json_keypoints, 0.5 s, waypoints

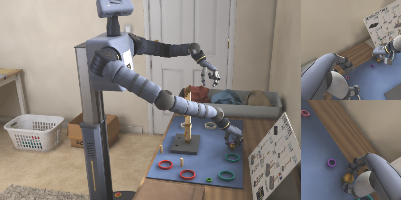R 674 -13 39, 0 0 -100, 91 42 0, 26, tips 15 26 125, 24 68 125, 7 66 126, -10 40 66, -21 39 60. L 530 186 311, -3 -30 -96, -100 9 0, 38, tips 15 -21 125, 24 -73 126, 6 -73 125, -10 -40 66, -22 -39 60. Base. Camera 654 -1616 892, -24 91 -35, 97 24 -4
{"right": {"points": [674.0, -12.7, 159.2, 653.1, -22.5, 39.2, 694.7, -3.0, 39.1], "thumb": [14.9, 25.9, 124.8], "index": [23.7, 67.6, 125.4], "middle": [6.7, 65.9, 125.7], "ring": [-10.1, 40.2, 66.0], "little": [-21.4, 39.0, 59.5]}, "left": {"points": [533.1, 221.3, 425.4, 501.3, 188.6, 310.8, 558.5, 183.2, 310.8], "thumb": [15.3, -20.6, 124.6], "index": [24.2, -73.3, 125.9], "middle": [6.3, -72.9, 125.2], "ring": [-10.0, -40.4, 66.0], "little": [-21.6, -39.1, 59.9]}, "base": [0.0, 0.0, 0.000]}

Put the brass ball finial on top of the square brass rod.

{"right": {"points": [673.8, -12.6, 158.5, 660.7, -18.7, 38.5, 686.7, -6.6, 38.5], "thumb": [15.9, 38.9, 121.8], "index": [22.9, 61.2, 124.3], "middle": [6.0, 59.0, 123.3], "ring": [-10.1, 40.2, 60.8], "little": [-20.4, 40.0, 54.8]}, "left": {"points": [533.3, 220.9, 425.3, 501.2, 188.3, 310.7, 558.9, 182.8, 310.7], "thumb": [15.4, -20.1, 124.6], "index": [24.2, -73.9, 125.9], "middle": [6.2, -73.0, 125.2], "ring": [-10.0, -40.4, 65.8], "little": [-21.4, -39.1, 59.9]}}
